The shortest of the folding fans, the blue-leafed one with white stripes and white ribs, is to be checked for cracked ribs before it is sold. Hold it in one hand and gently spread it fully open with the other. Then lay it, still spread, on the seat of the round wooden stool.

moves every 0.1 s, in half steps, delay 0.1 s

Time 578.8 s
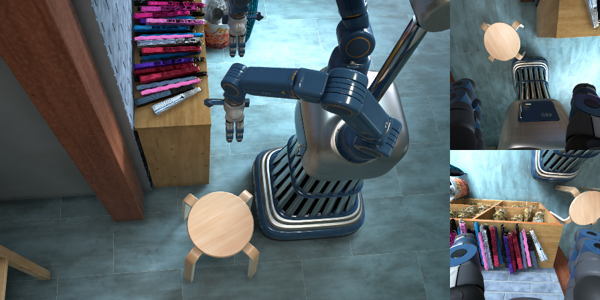C567 R526844506500600500507500400115t500428616i515570617m485570617e589744512 L522836421500600500493500600115t500572616i515429617m485429617e583745391

hold
R494506497500510500500t500505500i500494500m500494500
R486514491500526500500t500511500i500488500m500488500
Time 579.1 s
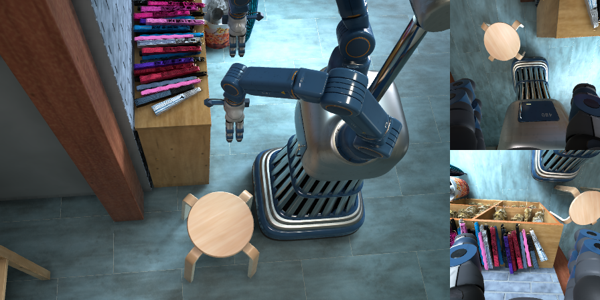C567 R526844506500600500506500400115t500428616i515570617m485570617e589744512 L522836421500600500493500600115t500572616i515429617m485429617e583745391

R474524483500542500500t500511500i500489500m500489500
R465534480500556500500t500510499i500490499m500490499
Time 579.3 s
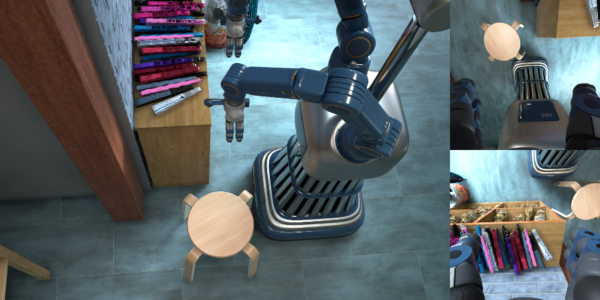C567 R524846504500600500494500400105t500435617i515562618m485562618e587745512 L522836421500600500493500600115t500572616i515429617m485429617e583745391

R463538477500564500500t500510499i500490499m500490499
R463538477500564500500t500511500i500489500m500489500
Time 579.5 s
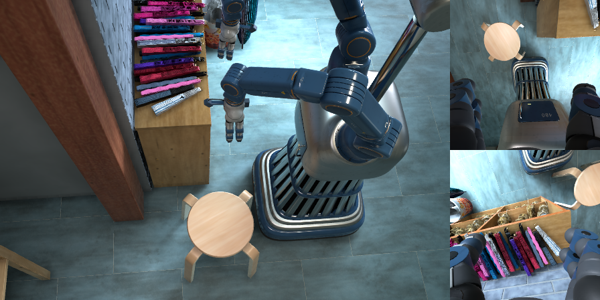C567 R520850502500600500471500404094t500441616i515557618m485557618e582747510 L522836421500600500493500600115t500572616i515429617m485429617e583745391

R463536477501564501500t500511500i500488500m500488500
R463536477501564501500t500512500i500488500m500488500
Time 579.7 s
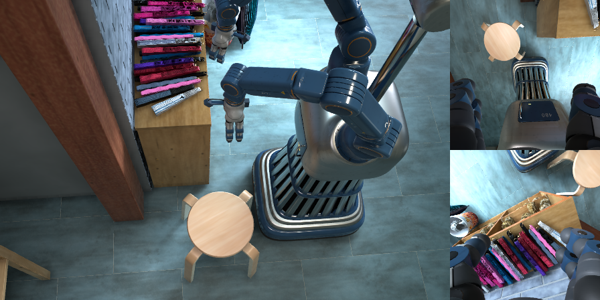C567 R516854500500600500449500414082t500447616i515551617m485551617e576750508 L522836421500600500493500600115t500572616i515429617m485429617e583745391

R461538476499564501500t500511500i500488500m500488500
R463538477499564501500t500511500i500488500m500488500
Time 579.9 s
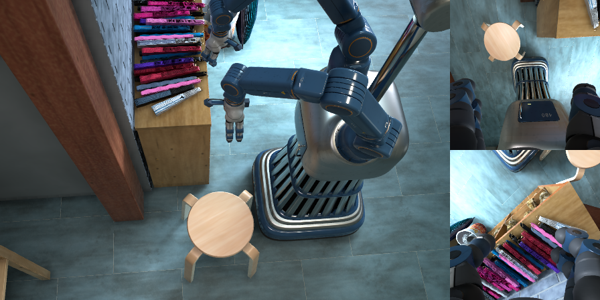C567 R513857498500600500434500425072t500451616i515546618m485546618e571752504 L522836421500600500493500600115t500572616i515429617m485429617e583745391

R463538477499564501500t500512500i500489500m500489500
R463538477494564503500t500504499i500497499m500497499
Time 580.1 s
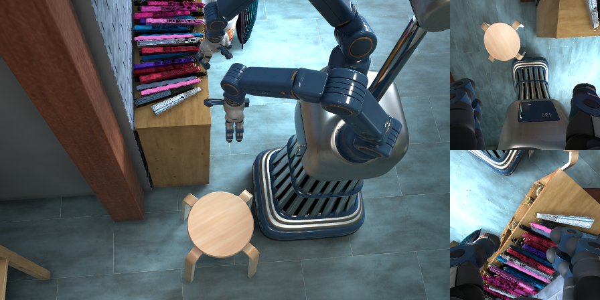C567 R507863495500600500415500448057t500459616i515538618m485538618e566756501 L522836421500600500493500600115t500572616i515429617m485429617e583745391

R463536477487564504500t500512496i500490497m500490497
R463536480483562505500t500504500i500496500m500496500
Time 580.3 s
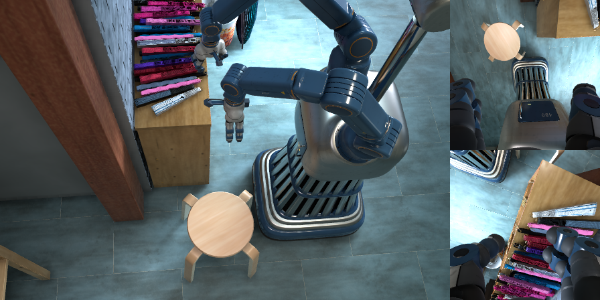C567 R503867492499600497405498470049t500463616i515535617m485535617e562759498 L522836421500600500493500600115t500572616i515429617m485429617e583745391

R465536480478560506500t500508498i500494499m500494499
R465534480476558509500t500514495i500489497m500489497
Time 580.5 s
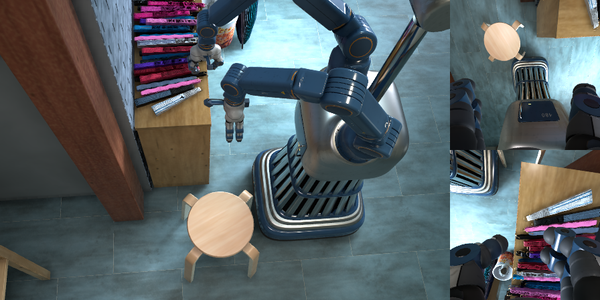C567 R500870491497600492401496488041t500468614i515531616m485531616e558763498 L522836421500600500493500600115t500572616i515429617m485429617e583745391

R465534480474558510500t500502500i500498500m500498500
R465536480474558510500t500495502i500503501m500503501
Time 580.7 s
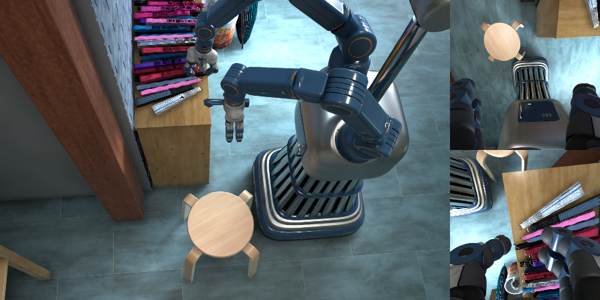C567 R495875488489598483402492516030t500474613i515527615m485527615e556766499 L522836421500600500493500600115t500572616i515429617m485429617e583745391

R465534480474558510500
R467534479476558509500t500494502
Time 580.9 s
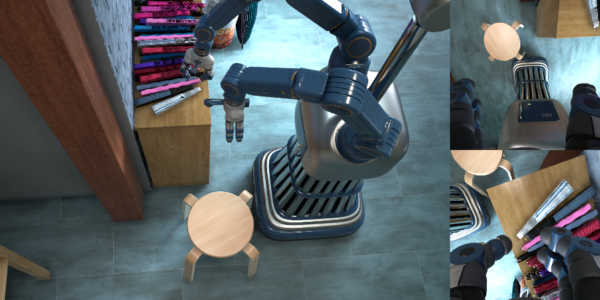C567 R491879486481596477408491538035t500471615i515528616m485528616e554769501 L522836421500600500493500600115t500572616i515429617m485429617e583745391

R466534477476558509500
R466536477474558510500
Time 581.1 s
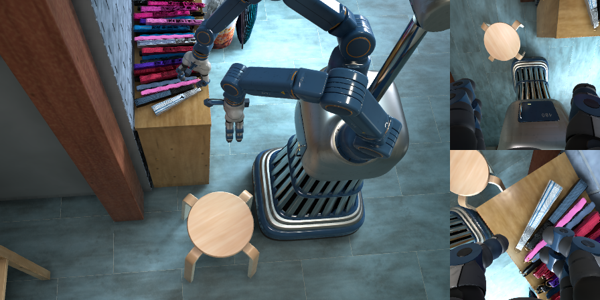C567 R487883484473593474419493558041t500468616i515531617m485531617e553773503 L522836421500600500493500600115t500572616i515429617m485429617e583745391

R470532482477552510500
R477524486483542508500
